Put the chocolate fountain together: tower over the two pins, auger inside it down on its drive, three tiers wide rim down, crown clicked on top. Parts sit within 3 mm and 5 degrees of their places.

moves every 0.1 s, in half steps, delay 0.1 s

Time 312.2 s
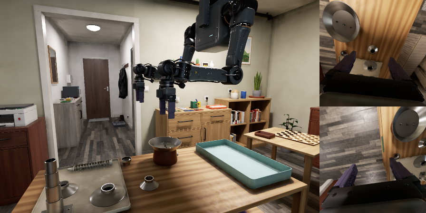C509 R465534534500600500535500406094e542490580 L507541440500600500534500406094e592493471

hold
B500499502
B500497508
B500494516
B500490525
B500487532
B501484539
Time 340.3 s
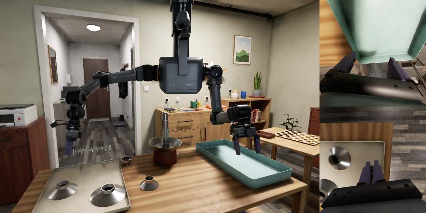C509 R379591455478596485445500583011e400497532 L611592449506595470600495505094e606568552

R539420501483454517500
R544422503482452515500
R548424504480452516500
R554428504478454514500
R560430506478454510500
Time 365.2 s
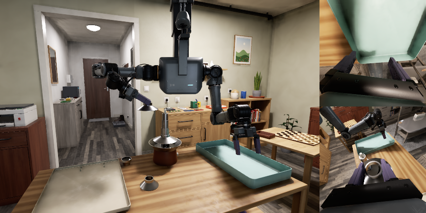C509 R489528475584553513516499401047e397482537 L611592449506595470600495505094e607568552

R586514562502458499500
R569532550500468500500
R541538530500482500500e519502459
R517532511e509502484
R503518501
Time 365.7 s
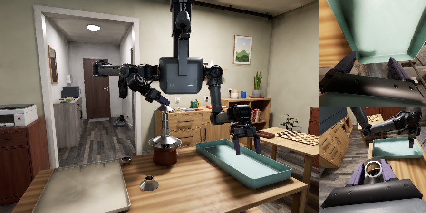C509 R510534490573553542550500413047e406481519 L612592449506595470600495505094e607568552

hold
hold
hold
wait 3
R499520498
R497542499
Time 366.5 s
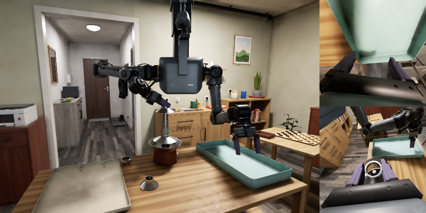C509 R510535490574553542549500413047e406481519 L611592449506595470600495505094e607568552

R500560500
R500570500
R500566500
R500558500
R497554499
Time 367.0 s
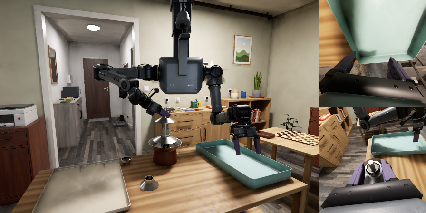C509 R510551490574553542550500413047e408487515 L611592449506595470600495505094e607568552

R500552500
R500542500
R500532500
R500518500
hold
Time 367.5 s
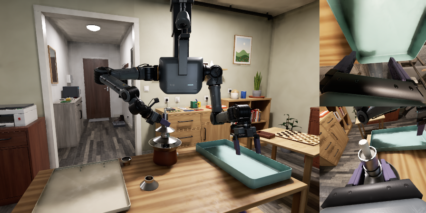C509 R510564490574553542549500413047e410491513 L611592449506595470600495505094e607568552

hold
R499502498500500500517
hold
hold
R500500500
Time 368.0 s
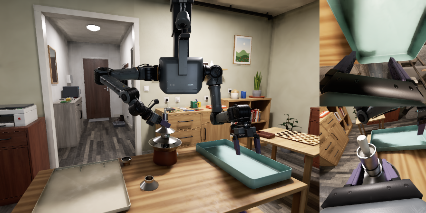C509 R509564490574552542549500413060e410492512 L611592449506595470600495505094e607568552

hold
hold
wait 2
R484494491500500500509
R465488479500502500500
R443488461500514500500
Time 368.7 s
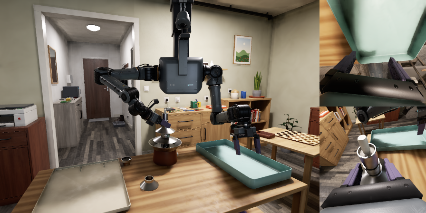C509 R508564489574553542549500413064e410491513 L611592449506595470600495505094e607568552

R430492442500528500500e470490541
R436512421500540500500e477496538
R448536404500546500500e489514523
R468558399500550500500
R482572398500552500500
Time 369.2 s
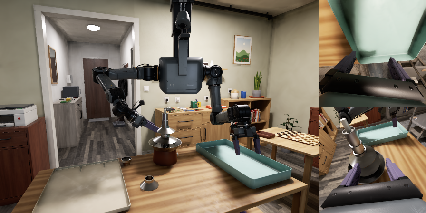C509 R492566471583553519523500403073e404491521 L611592449506595470600495505094e606567552

R490580402500552500500
R493582403498552501500
R494586407498552501500
R490588412500552500500
R488580426500548500500
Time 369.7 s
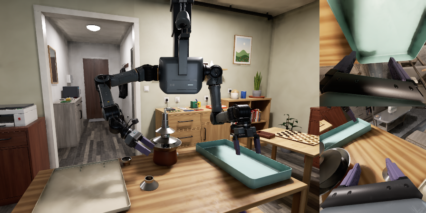C509 R489587443582553479475500403073e409504518 L611592449506595470600495505094e607567552

R487570441498540501500
R490552461498524501500
R494532479
R498514490
R501506497
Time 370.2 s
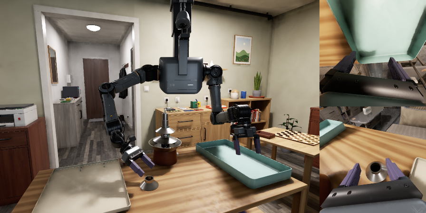C509 R486604429573553457449500414073e415516516 L611592449506595470600495505094e607567552

hold
hold
hold
hold
hold
R507514495
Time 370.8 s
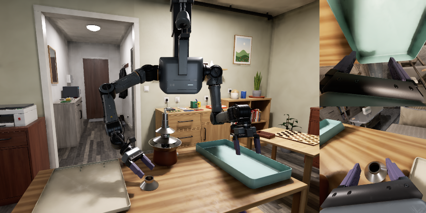C509 R486604429573553457449500414073e416517515 L611592449506595470600495505094e607567552

R515528488
R519528489
R514522491
R505514496
hold
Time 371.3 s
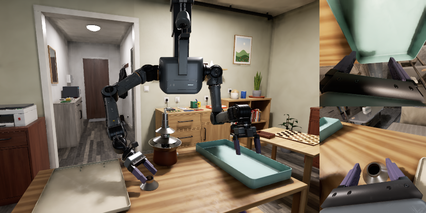C509 R489610427573553457449500414073e421521512 L611592449506595470600495505094e607567552

hold
R502500499
R502500499500500500460
R500500500500500500460
R500500500500500500460
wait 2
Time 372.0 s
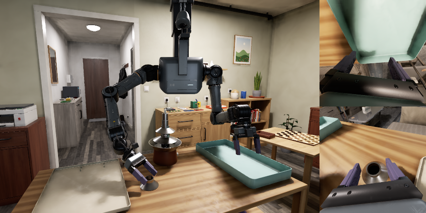C509 R489611427573553457449500414073e421521512 L611592449506595470600495505094e607567552

hold
R500500500500500500460
R500500500500500500474
hold
hold
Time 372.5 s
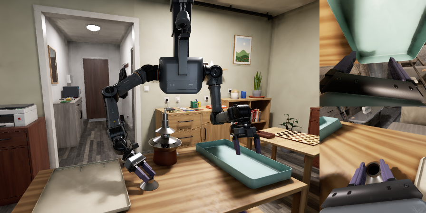C509 R489611427573553457449500414041e421521512 L611592449506595470600495505094e607567552

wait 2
R500478500
R500452500500498500500
R499424504500492500500
R502404510500484500500
R506390517500480500500
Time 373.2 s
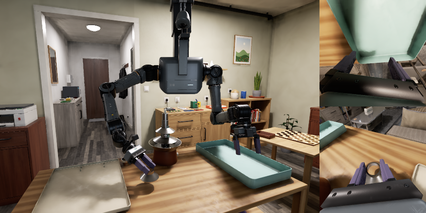C509 R489595428575553461454499411041e415512514 L611592449506595470600495505094e606567552

R511386524499480498500
R512386532502480499500
R515388541502478499500e471438521
R517390547500478500500
R519392553500478500500
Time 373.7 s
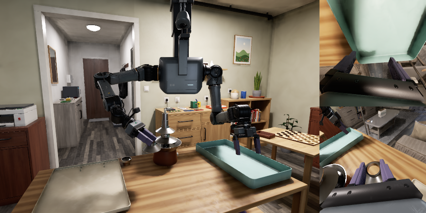C509 R492567436581553474469500405041e407499518 L611592449506595470600495505094e606568552

R522396560502478499500
R524400566502478499500
R525404570500478500500
R527410575500480500500
R529418585502480499500
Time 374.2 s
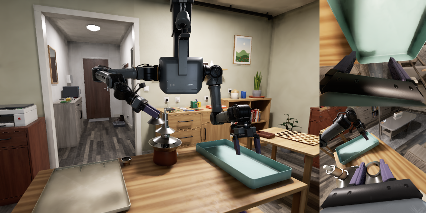C509 R498539454584553490489499401041e401488526 L611592449506595470600495505094e606568552

R532430595501478497500
R535456604499478498500
R537482608500478500500
R534512594502482499500
R526534573502486499500
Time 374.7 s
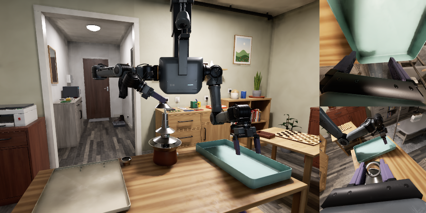C509 R507527481584553506508499400041e398485535 L611592449506595470600495505094e606568552

R516538543
R506530517500496500500e501500497
R499518504
hold
hold
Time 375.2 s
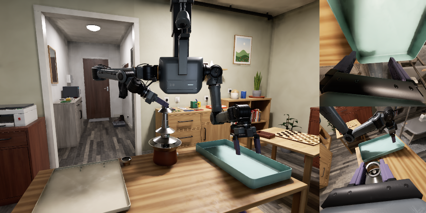C509 R510535489584553511513500401041e397486536 L611592449506595470600495505094e607567552

hold
hold
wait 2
R499518498
R499534498
R502540499
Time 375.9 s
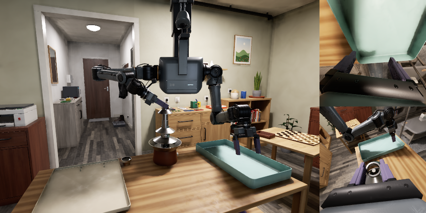C509 R510539489584553511513500401041e397487535 L611592449506595470600495505094e607567552

R502542499
R499544498
R500542500
R500536500
R500528500
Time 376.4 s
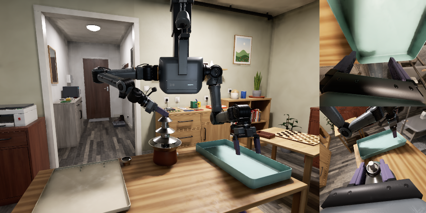C509 R510549489584553511513500401041e398489533 L611592449506595470600495505094e607567552

R500514500
hold
hold
hold
R500502500500500500517
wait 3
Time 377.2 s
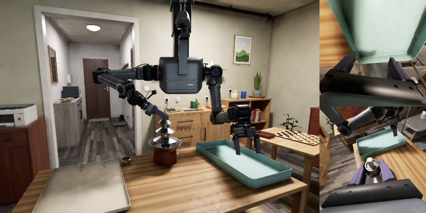C509 R510552489584553511513500401041e399491533 L611592449506595470600495505094e607567552

hold
hold
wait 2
R480492497500500500526
R455488493500502500500
R426490488501508502500
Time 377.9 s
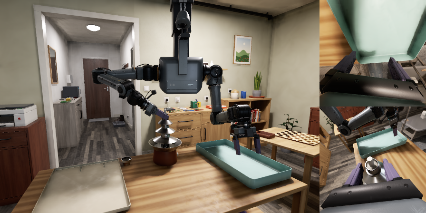C509 R508552489584553511513500401058e398490534 L612592449506595470600495505094e607567552

R404500488499512504500
R395526487500516506500
R398556483500518506500
R409580484500520506500
R419594487500520506500
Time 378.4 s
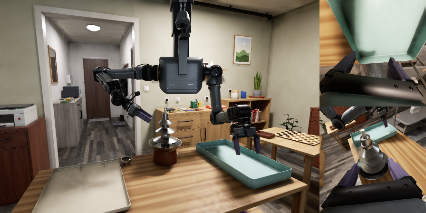C509 R483556485583556500501500400084e394487550 L611592449506595470600495505094e606567552

R425600487500520506500
R429602487500520506500
R432604488501520508500
R435604490503520508500
R439596490502520506500
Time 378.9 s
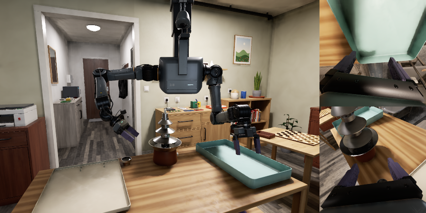C509 R462584481578561485482500402084e394491550 L611592449506595470600495505094e607567552

R448580491500516506500
R464556494499510504500e505514479
R480536497
R490516495
hold
